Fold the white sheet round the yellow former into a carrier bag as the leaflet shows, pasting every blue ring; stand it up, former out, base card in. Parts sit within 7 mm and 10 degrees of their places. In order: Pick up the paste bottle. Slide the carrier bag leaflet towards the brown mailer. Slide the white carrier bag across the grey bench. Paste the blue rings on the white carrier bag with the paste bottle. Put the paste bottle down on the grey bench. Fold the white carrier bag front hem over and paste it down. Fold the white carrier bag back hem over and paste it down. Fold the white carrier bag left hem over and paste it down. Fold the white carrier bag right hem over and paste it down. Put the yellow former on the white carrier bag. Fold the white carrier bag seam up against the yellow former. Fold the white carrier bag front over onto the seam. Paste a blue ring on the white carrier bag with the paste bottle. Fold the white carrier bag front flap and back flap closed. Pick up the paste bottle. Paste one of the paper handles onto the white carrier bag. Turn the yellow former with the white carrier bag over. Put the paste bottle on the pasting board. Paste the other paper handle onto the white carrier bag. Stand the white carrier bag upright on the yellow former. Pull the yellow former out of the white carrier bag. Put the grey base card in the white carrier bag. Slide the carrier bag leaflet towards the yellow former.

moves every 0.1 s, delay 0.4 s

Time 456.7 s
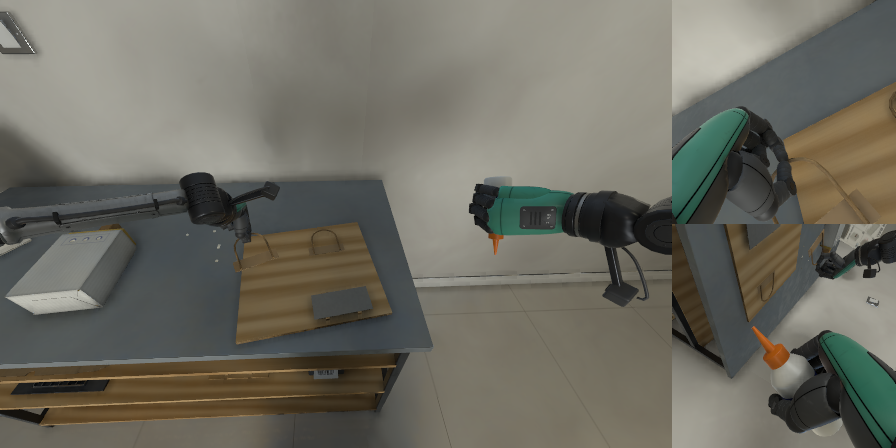C542 R571577346511542590402521502004t516533623i521554624m504549623r488551622l472563608e628538230 L443609359508600503529501404000t518461606i519446608m507455564r490458558l478459552e388539274 E500534

hold
B500501499
B499505498
B499512497
B499519495
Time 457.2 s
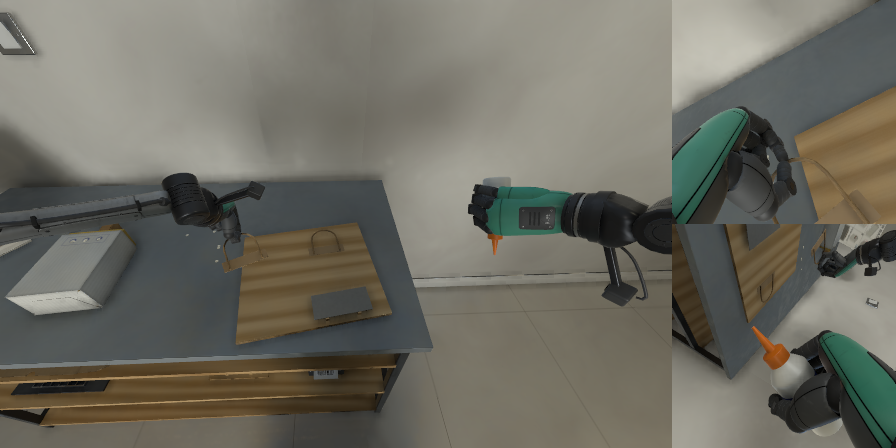C542 R571577346510542590402520502004t516533623i521554624m504549623r488551621l473563609e628538230 L442609359508600503529501404000t518461606i519446608m507455564r490458558l478459552e387539274 E500534

B498525493
B497531491
B497537490
B497543489
B496547487
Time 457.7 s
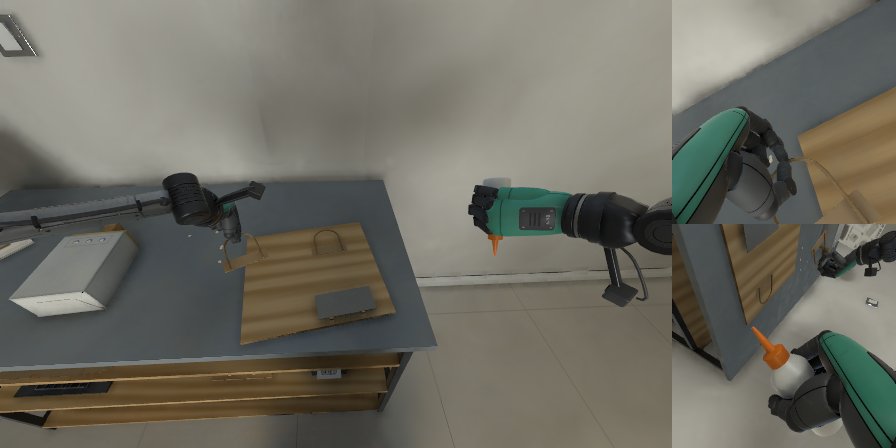C542 R571577346510542590402520502004t516533623i521554624m504549623r488551621l473563609e627538230 L442609359508600503529501404000t518461606i519446608m507455564r490458558l478459552e387539274 E500534

B496552486
B496555485
B496559484
B496561483
B496563483
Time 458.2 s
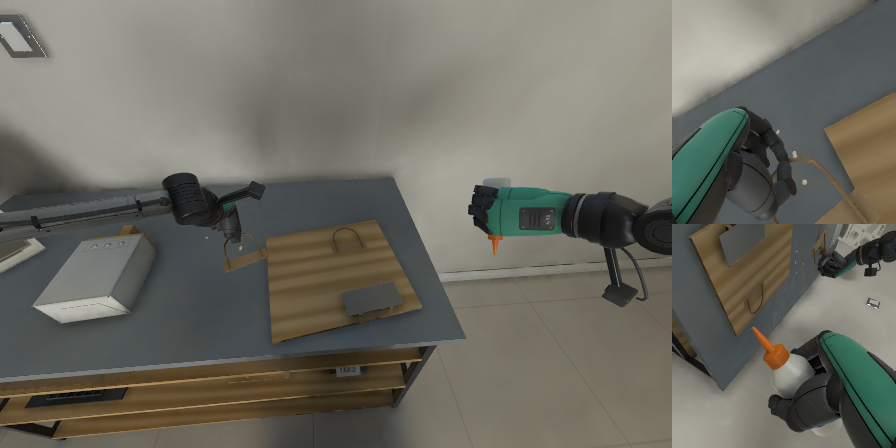C542 R571577346510542590402520502004t516533623i521554624m504549623r488551621l473563609e627538230 L442609359508600503529501404000t518461606i519446608m507455564r490458558l478459552e387539274 E500534

B495564482
B495565482
B495564482
B495563483
B495562483
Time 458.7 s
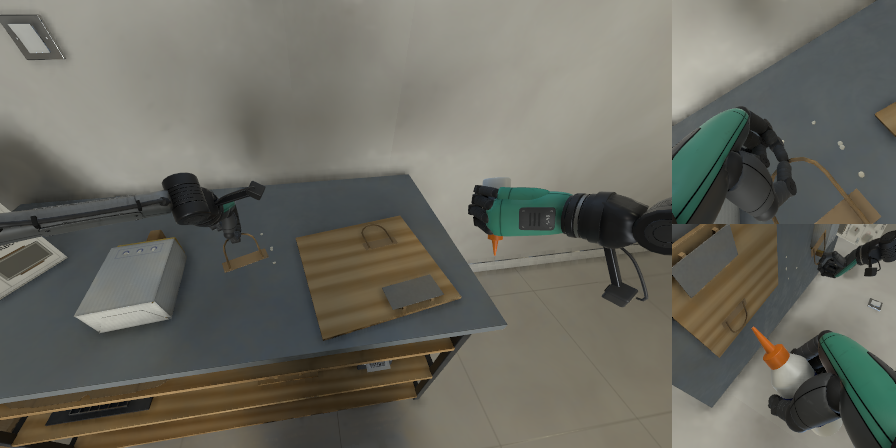C542 R571577346510542590402520502004t516533623i521554624m504549623r488551621l473563609e628538230 L443609359508600503529501404000t518461606i519446608m507455564r490458558l478459552e387539274 E500534

B496560484
B496556485
B496552486
Lt501498499i501504497r499499500 B496549487
B497544488
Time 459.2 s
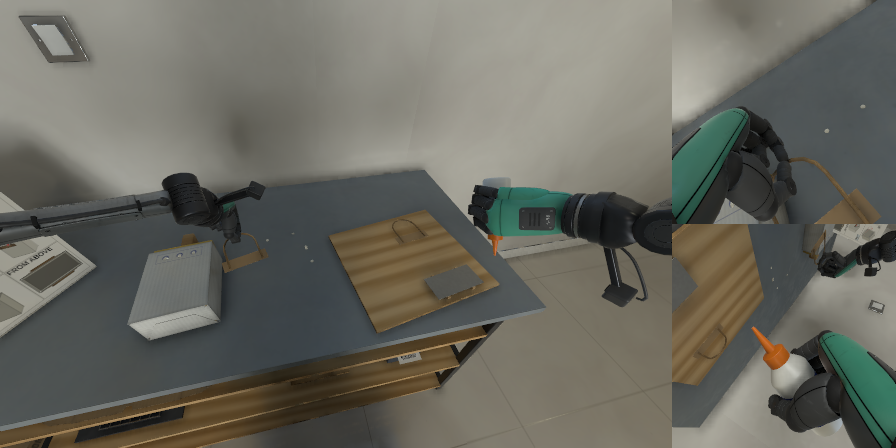C542 R571577346510542590402521502004t516533623i521554624m504549623r488551621l473563609e625538229 L443609359508600503529501404000t518461606i519446608m507455564r490458558l478459552e384539275 E500534

B497539489
B497533491
B498527493
B499521494
B499515496
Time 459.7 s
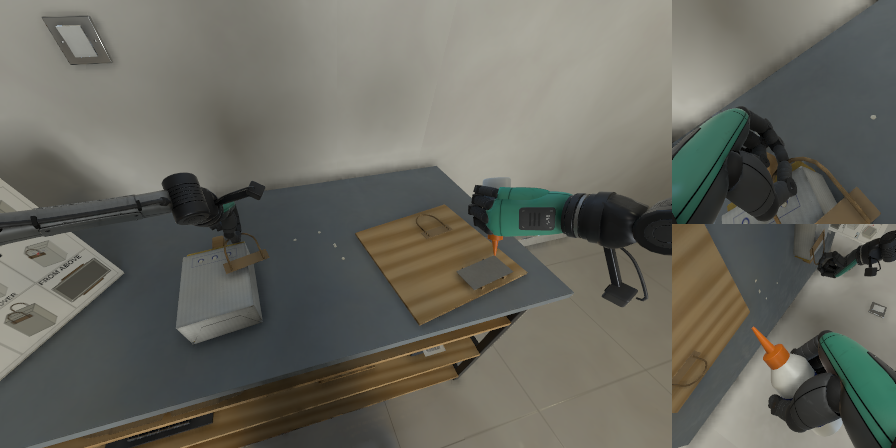C542 R571577346511542590402521502004t516533623i521554624m504549623r488551621l473563609e626538230 L443609359508600503529501404000t518461606i520446608m507455564r490458558l478459552e386539275 E500534

B499508498
hold
hold
hold
hold
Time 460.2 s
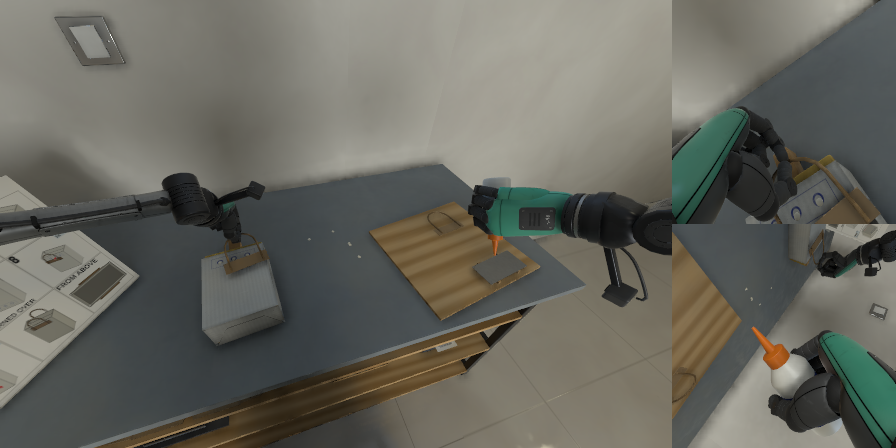C542 R571577346511542590402521502004t516533623i521554624m504549623r488551621l473563609e628538230 L443609359508600503529500404000t518461606i520447608m507455564r490458558l478459552e388539274 E500534

hold
hold
hold
hold
L499499499
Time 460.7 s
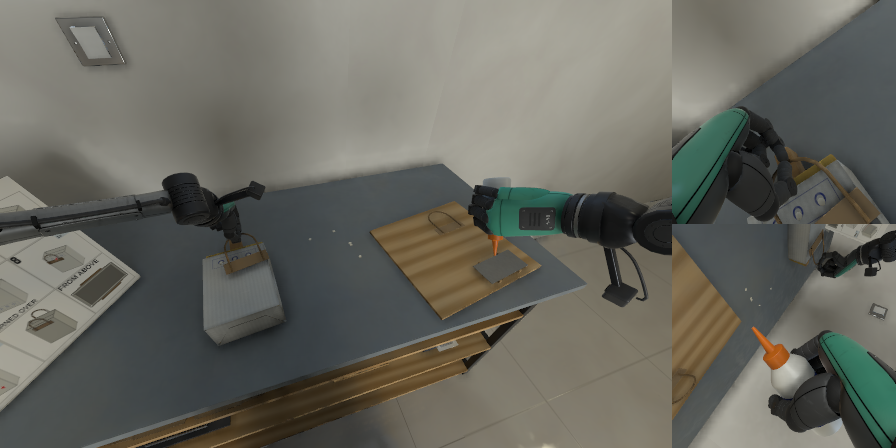C542 R571577346510542590402520502004t516533623i521554624m504549623r488551621l473563609e628538230 L443609359508600503529501404000t518461606i520447608m507455564r490458558l478459552e387539274 E500534

L498499498
hold
hold
hold
hold
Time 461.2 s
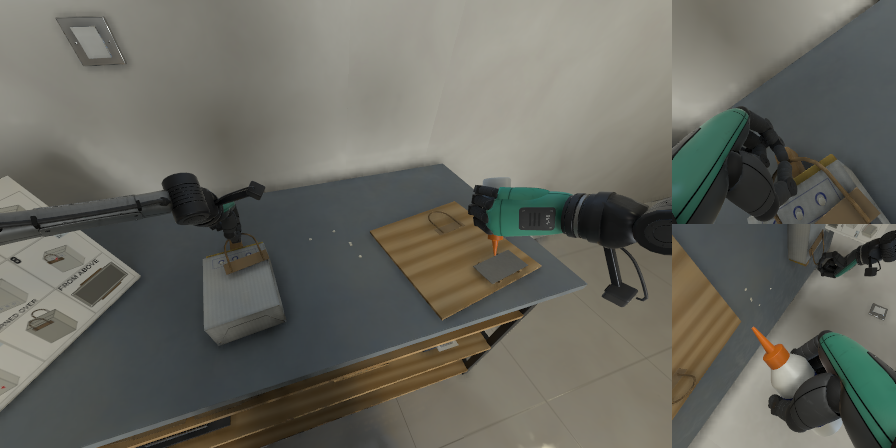C542 R571577346510542590402520502004t516533623i521554624m504549623r488551621l473563609e628538230 L442609359508600503529501404000t518461606i520447608m507455564r490458558l478459552e387539274 E500534

hold
L498500499
hold
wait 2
L494501507497504498500
L489502514493507495500
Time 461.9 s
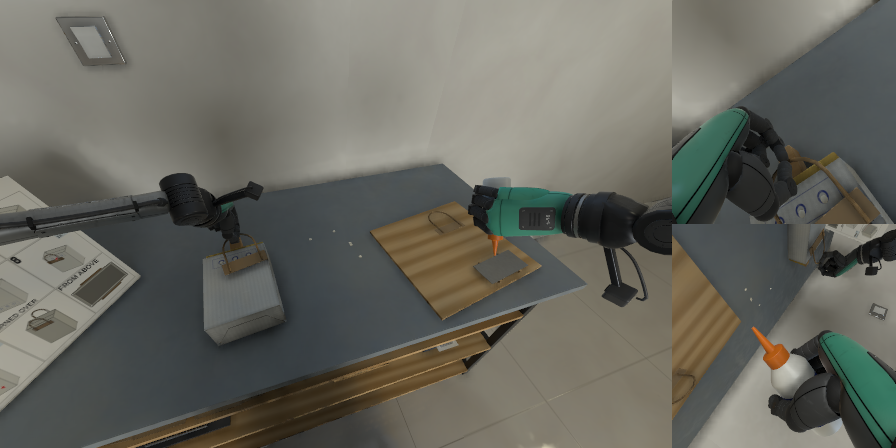C542 R571577346510542590402520502004t516533623i521554624m504549623r488551621l473563609e628538230 L442609359508600503529501404000t518461606i520447608m507455564r490458558l478459552e386539273 E500534

L486502517492509494500
L487503515492509494500
L491507510492506495500
L497511504493502496500
L500511500496500498500
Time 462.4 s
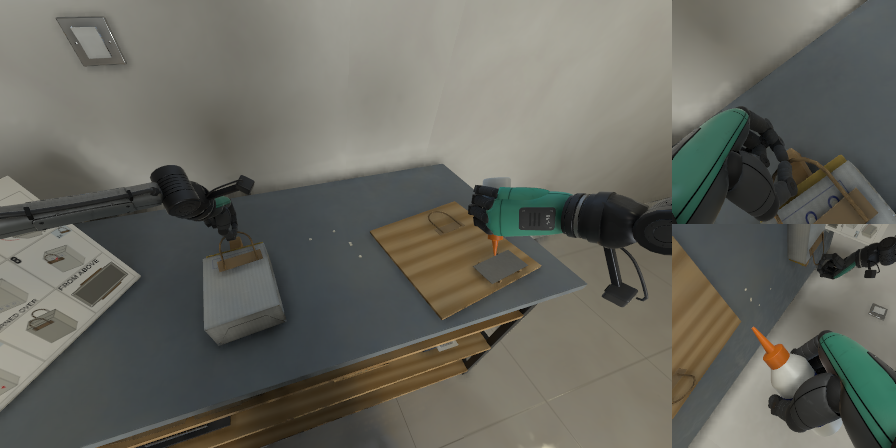C542 R571577346510542590402521502004t516533623i521554624m504549623r488551621l473563609e628538230 L438610364514599493518490402000t518461606i520447607m507455564r490457558l478459552e387539274 E500534

L500509499
L499507499
L499505500
L500503500
L500503500
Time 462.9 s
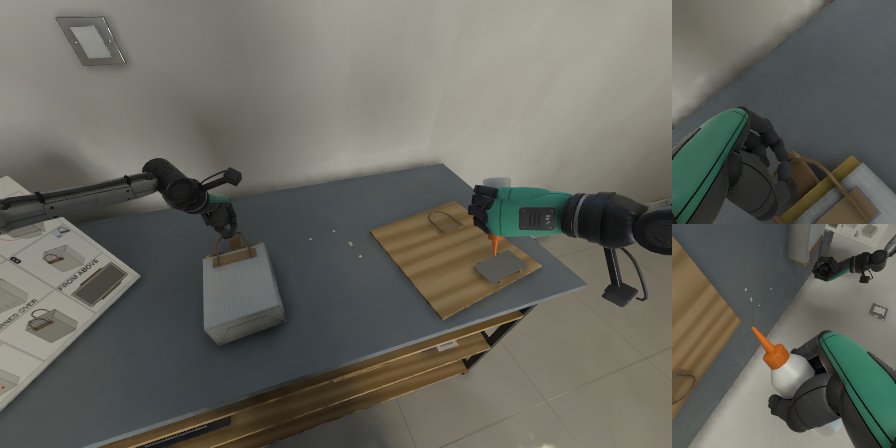C542 R571577346510542590402520502004t516533623i521554624m504549623r488551621l473563609e628538230 L436614365518597484514481403000t518461606i520447607m507455564r490457558l478459552e390541277 E500534

hold
hold
hold
Li500503498
Lt500499500i500501500
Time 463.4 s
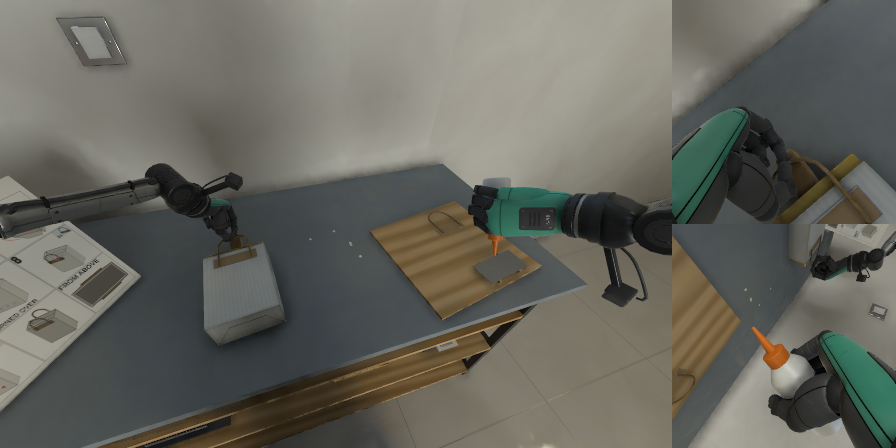C542 R571577346510542590402520502004t516533623i521554624m504549623r488551621l473563609e628538230 L436616365518597484514481403000t518461606i520447607m507455564r490457558l478459552e390542277 E500534

Lt500501500i500499500
Lt500502500
Lt500503500i500498500
Lt500504500i500495500m500500501r500500501l500500501
Lt500506500i499492500m500501505r500501504l500501504
Lm500501507l500501503
Li499496500m500501507r500499503l500500503
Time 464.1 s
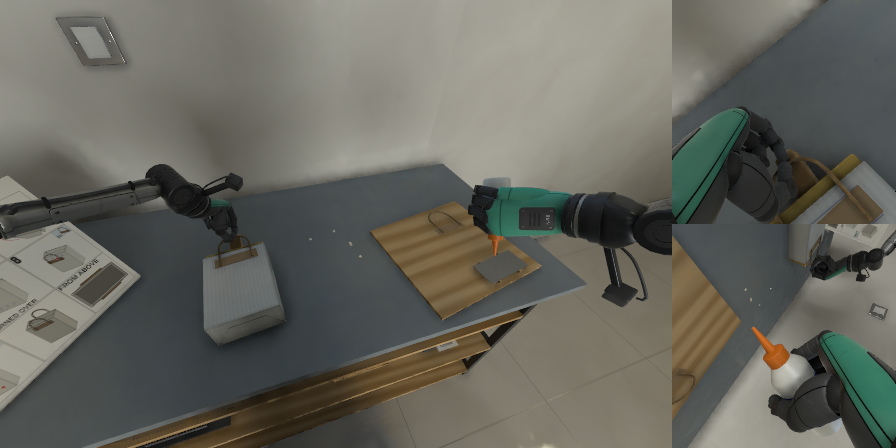C542 R571577346510542590402520502004t516533623i521554624m504549623r488551621l473563609e628538230 L436616365518597484514481403000t518463606i520446607m507455564r490457558l478459552e390542277 E500534

Lt499501500r500500502l501500502
L500499500m500500502r500500502
L499495501m500500501r500500502l500500501
L499490501r500500502l500500501
L499486501m500500501
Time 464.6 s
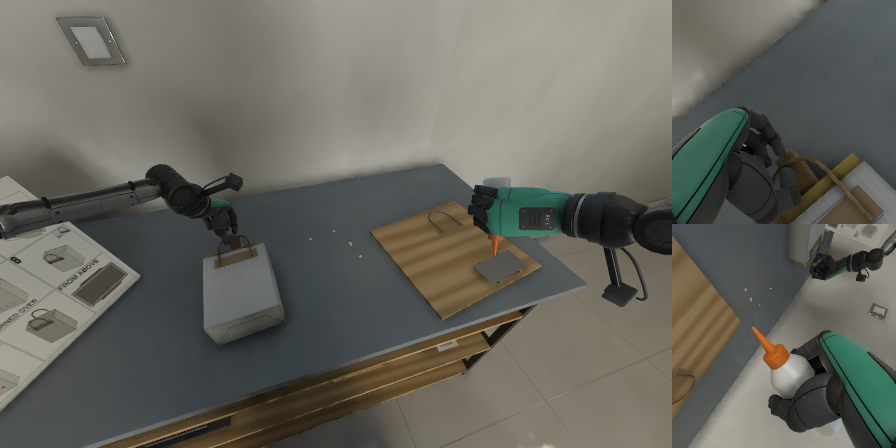C542 R571577346510542590402520502004t516533623i521554624m504549623r488551621l473563609e628538230 L436616365518597484514481403007t518469606i518437607m507457573r490458562l478460557e390542277 E500534

L499485500r500501501
L500489500l501501501
Lr500501501
hold
hold
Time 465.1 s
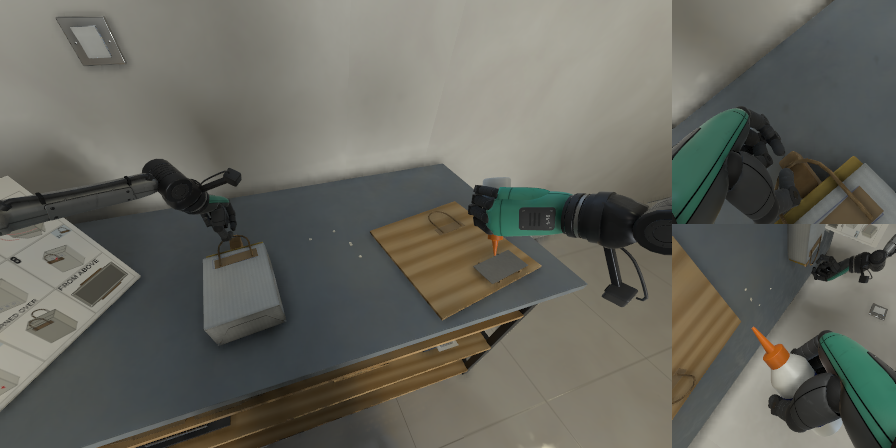C542 R571577346510542590402520502004t516533623i521554624m504549623r488551621l473563609e628538230 L436611366518597484514481403007t517469606i518437607m507457574r490458565l478460558e389540276 E500534

L504500487502496504500t500497500i500502500e496494496
L509500474505492508500t500495500i500504500
L512499468507490509500i500504500
L513500468507490509500i500504500
L513500470506490509500i500503500
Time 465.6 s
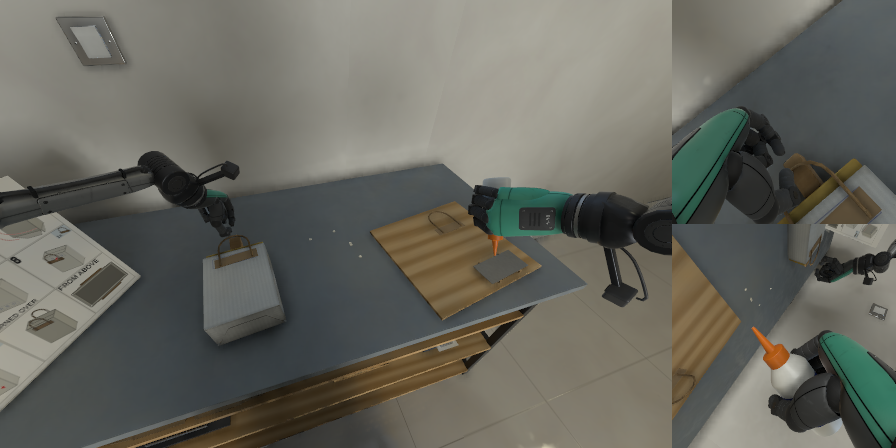C542 R571577346510542590402520502004t516533623i521554624m504549623r488551621l473563609e628538230 L436610365518597484515482403007t517469606i518437607m507457574r490459566l479461559e388539276 E500534

L512502472505491509500t500499500
L508508482503495506500t500502500i500500501
L503513493t500500499i500503499m500500499r500500499l500500499
L500513499t500499500i500501500m499500500r500501500l500500501e503501504
L500509500500500500500i500502499l500500501
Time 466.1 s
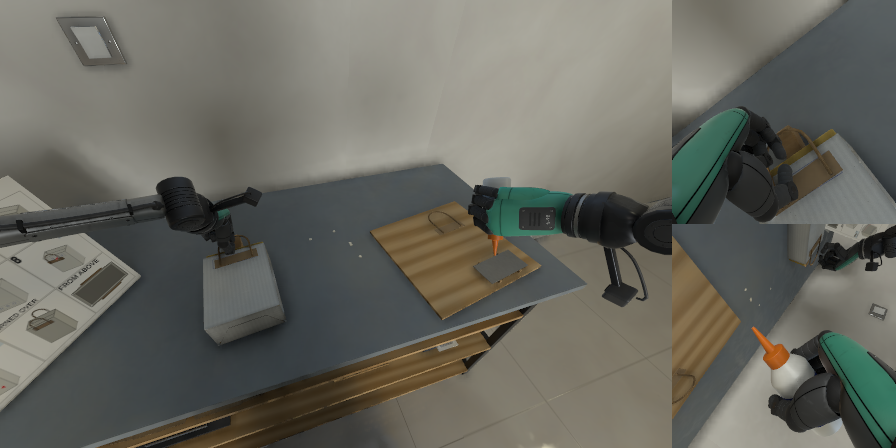C542 R571577346510542590402520502004t516533623i521554624m504549623r488551621l473563609e628538230 L442610350503600498534497406000t517464606i518443608m507457574r490459566l479461559e386539272 E500534

L500506500t501497499i501503499m500500498r500500498l500500499
L500506499t500501500i500500501m500499500r500499500l501500500
Lt500499501i500498501r500500501
Lm500500502l500500501
Li499497502
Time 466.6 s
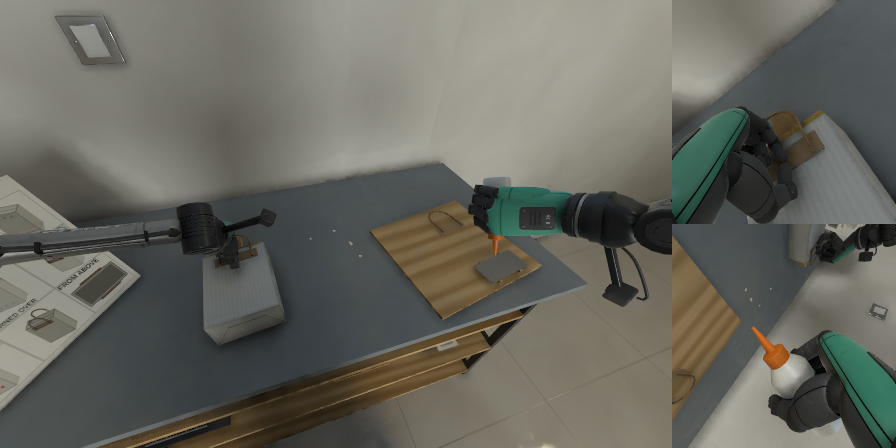C543 R571577345510542590402520502004t516533623i521554624m504549623r488551621l473563609e628538230 L443616346500600500537500407000t518463606i519445607m506457573r490460565l478461559e387540274 E500534

Lt500501501
hold
hold
Li499497502
hold
hold
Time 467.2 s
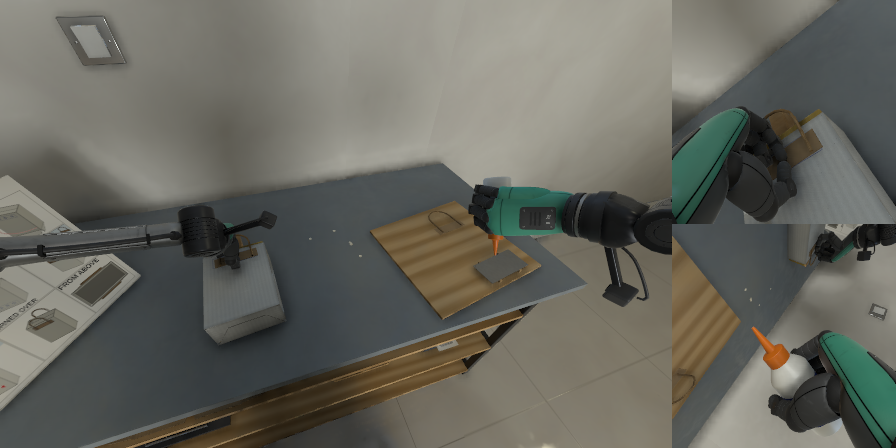C542 R571577346510542590402520502004t516533623i521554624m504549623r488551621l473563609e628538230 L443616347500600501537501407000t517462606i519444608m506457574r490460566l478461560e387540274 E500534

Lt500502502i499497503
hold
Li499496503
L499504500
Lt500503502
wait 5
Li499496503
Lt501503501
hold
hold
Li498495503
hold
hold
hold
hold
Rt500514496l499498500 Lt499501501
hold
hold
Rl501496499
Lt500500501
hold
hold
hold
hold
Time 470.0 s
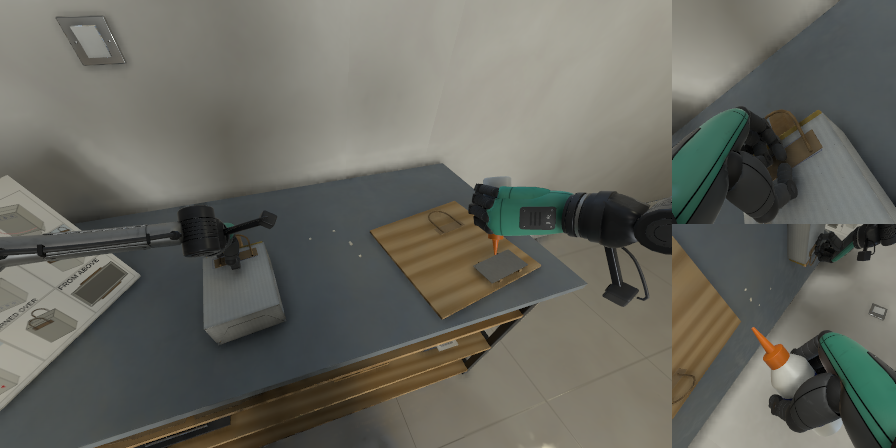C542 R571577346510542590402520502004t515533623i521554624m504549623r487551621l472562609e628538230 L443616347500600501537501407000t518463606i519444608m506457574r490460566l478461560e387540274 E500534

hold
hold
Lt500500501
Li499496504
hold
hold
hold
Lt500499500
Li498496503
hold
hold
hold
hold
Lt500500499
Li499496502
hold
hold
Rl502497499
hold
hold
hold
Li498495503
hold
Li498495504
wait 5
Li498496504
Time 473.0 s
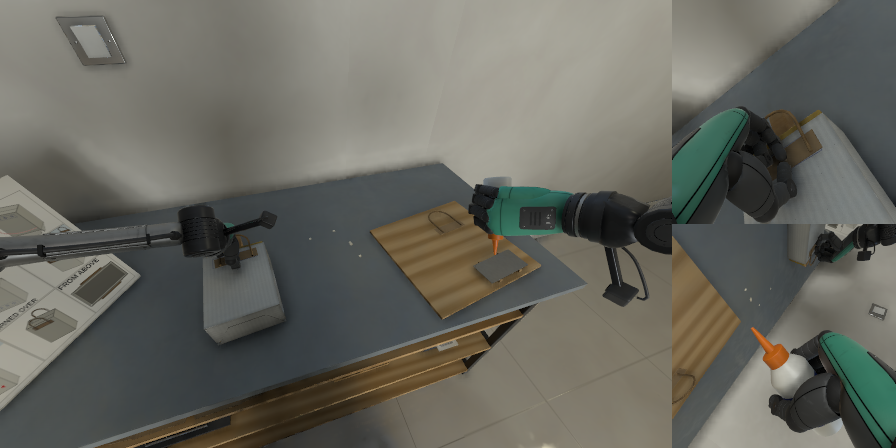C542 R571577346510542590402520502004t515533623i521554624m504549623r488551621l472562609e628538230 L443616347500600501537501407000t517462606i519444608m506457574r490460566l478461560e387540274 E500534

hold
hold
hold
hold
hold
hold
hold
hold
hold
hold
Li498495503
Ri499493498l501498500
hold
hold
hold
hold
hold
hold
hold
hold
hold
hold
hold
hold
hold
hold
Rt501514496r500499500
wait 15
Li499495503
hold
hold
hold
hold
hold
hold
hold
Li498495504
hold
hold
hold
Ri499492497r501498499l500497499
hold
hold
hold
Ri500493498r500500501
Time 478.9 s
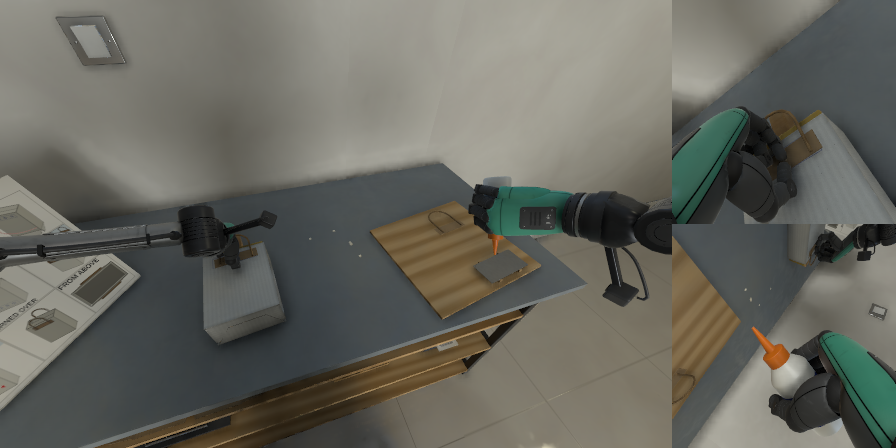C542 R571577346510542590402520502004t515533623i520555624m504549623r488551622l472562609e628538230 L443616347500600501537501407000t517462606i519444608m506457575r490460566l478461560e387540274 E500534

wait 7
Li499496504
hold
hold
hold
hold
hold
Li498495503
Rr500498499l502497500
hold
hold
hold
hold
hold
hold
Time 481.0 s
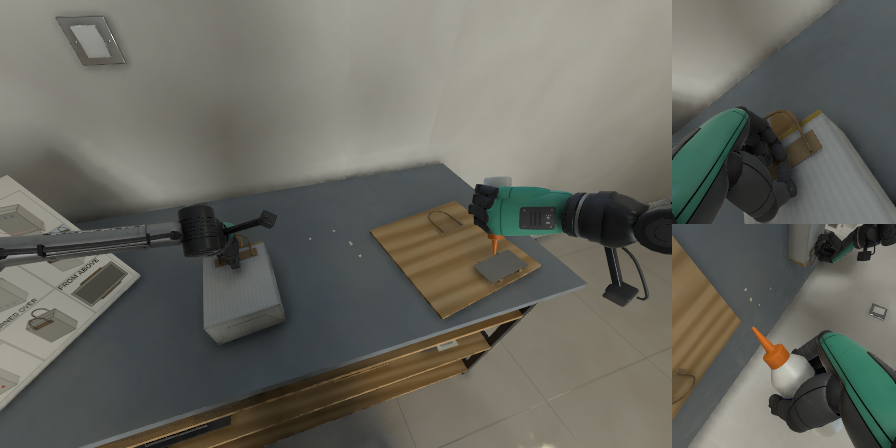C542 R571577346510542590402520502004t515533623i521555624m504549623r488551622l473562609e628538230 L443616347500600501537501407000t517462606i519444608m506457574r490460566l478461560e387540274 E500534

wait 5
L498497500499511499500t500503500i498493503
L498490500498521498500t500509501i497486502
L498486502498526497500t500513501i497481500
L498486504498527497500t499516501i499486497
L496489508498527497500t498513501
L495493512498527496500t498508500e497493495
L494496515499527496500
L493498517499526496500t500501499
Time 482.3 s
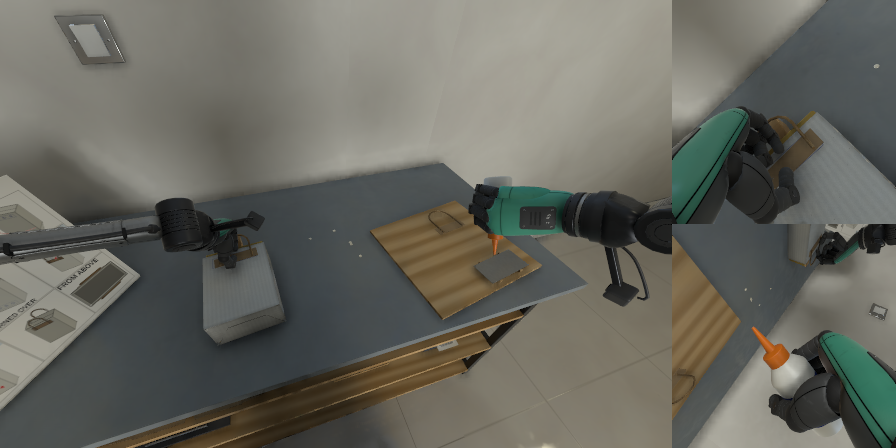C543 R571577346510542590402520502004t515533623i521555624m504549623r488551622l473562609e628538230 L443611347503600498503497400020t517475607i516424609m506457575r490460566l478461560e382538267 E500534

L492500517499526497500
L492500518499527497500
L493499518499527497500
Ri500493498r500498499l500497499 L494499517499527496500
L494499517499527496500
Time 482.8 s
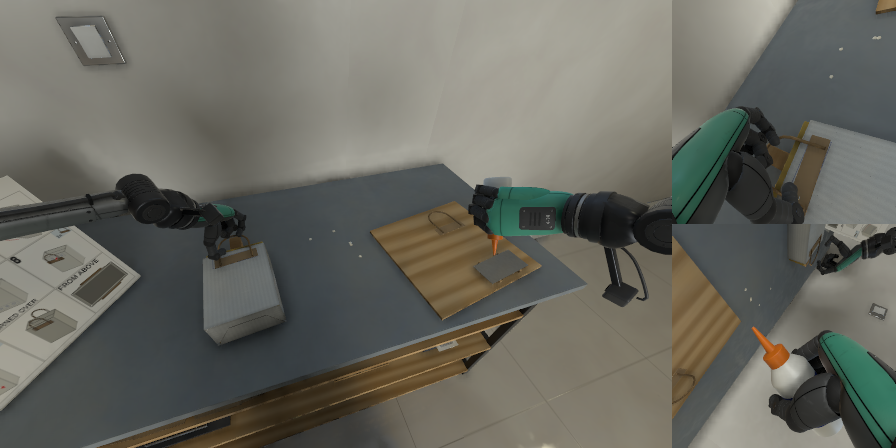C542 R571577346510542590402520502004t515533623i521555624m504549623r488551622l473562609e628538230 L440609355506600492456496410029t516483607i516422608m506457575r490460566l478461560e383537268 E500534

L494499517499527497500
L494499517499527497500
L494500516499525497500
L497500509499516498500
L498500503
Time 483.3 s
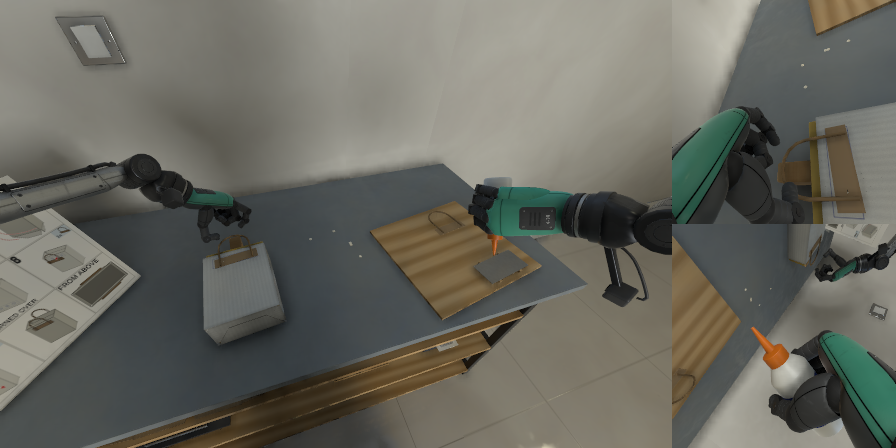C542 R571577346511542590402521502004t515533623i521555624m504549623r488550622l472561609e628538230 L436609363507599487422498438029t516483607i516422608m506457575r490460566l478461560e392544279 E500534

hold
hold
L500512501
L500524502
L501530502500501500500
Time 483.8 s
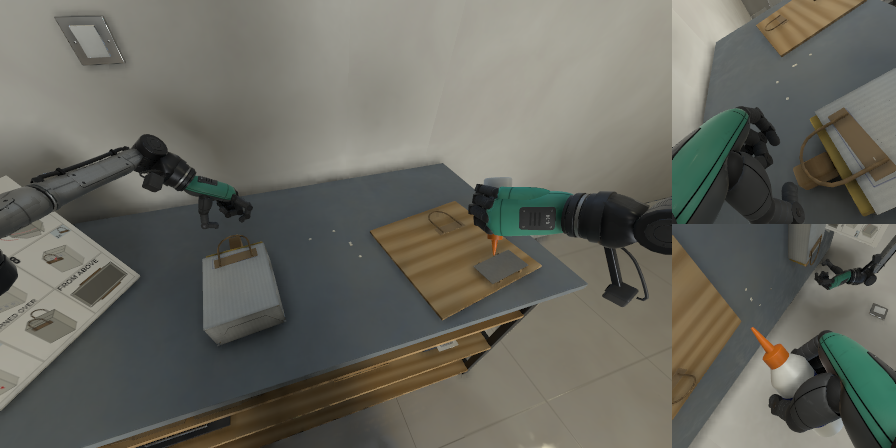C543 R571577346510542590402520502004t515533623i521555624m504549623r488550622l472561609e628538230 L434609368507598484407500463029t516483607i516422608m506457575r490460566l478461560e405547289 E500534

L501529501
L502528496e508510501
L502526493501500501500
L501517494
L500509496
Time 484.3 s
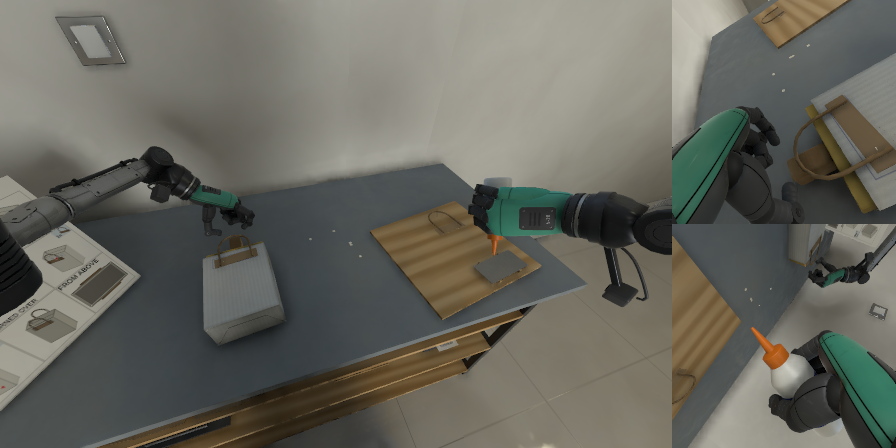C543 R571577346510542590402520502004t515533623i521555624m504549623r488550622l472561609e628538230 L435619369507598484407500464029t516483607i516422608m506457575r490460566l478461560e411553291 E500534

L500502499
hold
Lt500498500i500503500
Lt501492500i501508500
Lt502488500i501512500
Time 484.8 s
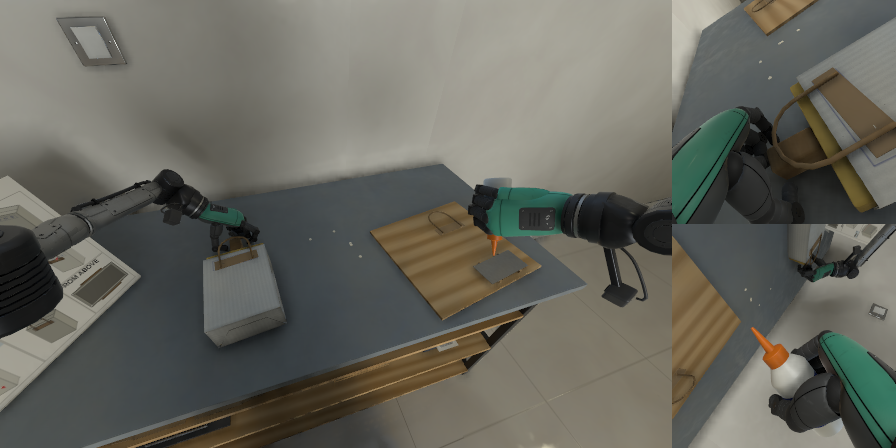C542 R571577346510542590402521502004t515533623i521555624m504549623r488550622l472561609e628538230 L435628367506599484407500464029t516483607i516422608m506457574r490460566l478461560e410556290 E500534

Li501512500
Lt501494500i501505500
Lt499507500i500500499
Lt499503498i501504497m500500498r500500499l501500499
Lt500497497i501509496m500500497r500500497l501500497
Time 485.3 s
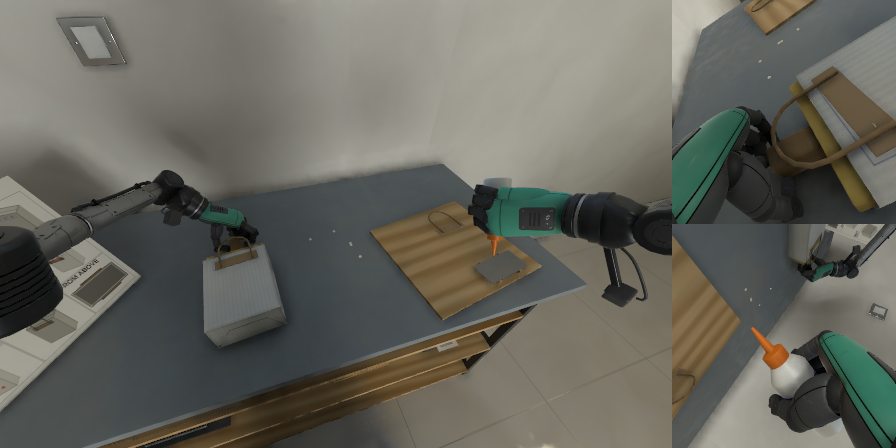C542 R571577346510542590402520502004t515533623i521555624m504549623r488550622l472561609e628538230 L435628367506599484407500464014t517473607i517433608m506457574r490460566l478461560e410556290 E500534

Lt501493497i502510496m500500497
Lt500495499i501506498m500500497r500500497l501500497
Lt500497499i501505498m500500497r500500497
Lt500501499i500503499m500500497r500500497l501500498
Lm500500497r500500497l500500498
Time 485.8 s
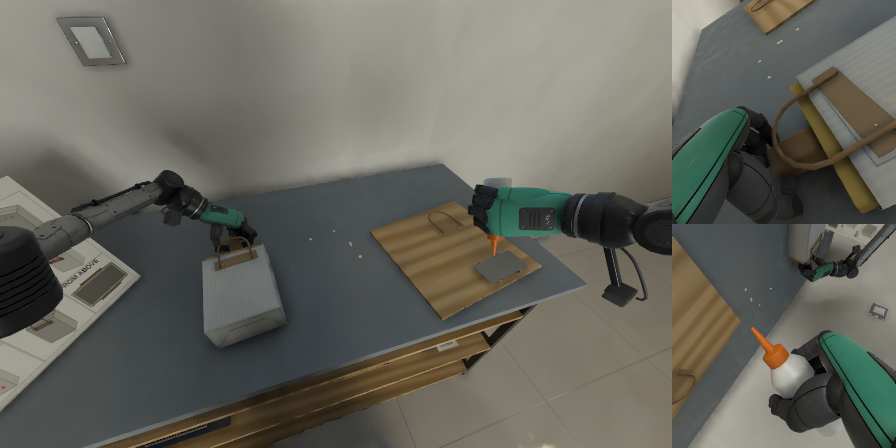C542 R571577346510542590402520502004t515533623i521555624m504549623r488550622l472561609e628538230 L435628367506599484407500464014t517475606i518436606m506457572r490460564l479461558e410556290 E500534

Rt500513496i499492497l502497499 L501498499t500500499i501505498m500500497l500500498
L501489498t500495499i501506499m500500497r500499497l500500498
L501478496502500500500m500500497l500499498
L502469493503500501500i501506498m500499498
L503465490i501507497m500499498r500499499l500499499
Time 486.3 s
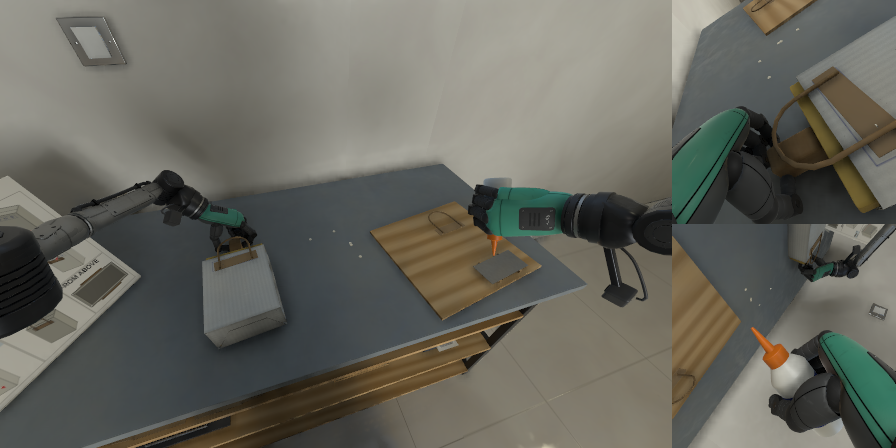C542 R571577346510542590402520502004t515533623i521555624m504549623r488550622l472561609e628538230 L436628367506599484407500464015t517476606i518436607m506457567r490460560l479461554e410556290 E500534

L505463488501500500500t500496497i501509496m500499499l500499499e476478485
Rl501498500 L507462485502500500500t500495497i501510496m500499499r500499499
L508461481502500501500t500494497i502511495r499499499l500499499
L509460477501500501500t500492496i502512494r499499499
L511461473501500500500t501491495i503513493r500498499
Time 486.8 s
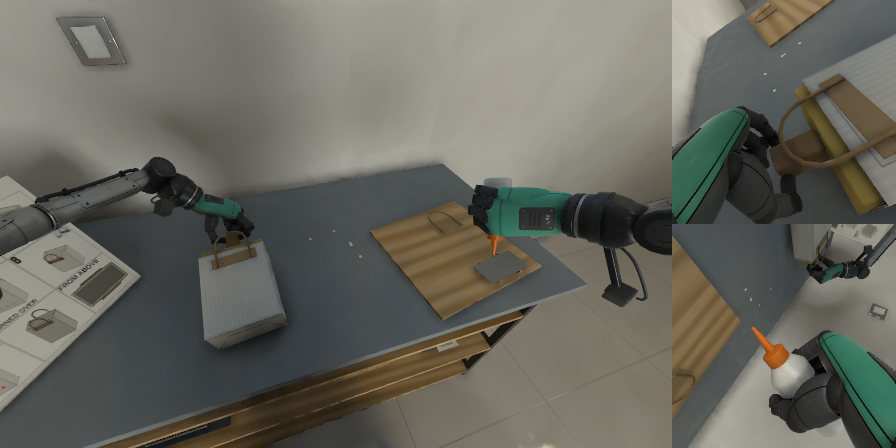C542 R571577346510542590402520502004t515533623i520554624m504549623r488550622l473561609e628538230 L437615364504599487407500464014t517474607i518436608m506456563r490459557l478459552e397547283 E500534

L513464469501500500500i503514493
L514467466501500501500t500491495r500499500e482486476
L515469464501500501500e483486474
L515473461501500500500e485490475
L516478459501501500500
